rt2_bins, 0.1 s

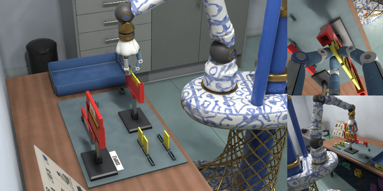R 455 76 1028, -5 -5 -100, -72 70 0, 10, tips 0 -13 145, 13 7 147, -9 4 145. Base. Camera 521 1517 1833, -7 -84 -54, -100 9 0

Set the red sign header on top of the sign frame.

0 128 128 128 128 128 128 217 128 128 128 128 128 128 127 129 128 128 128 128
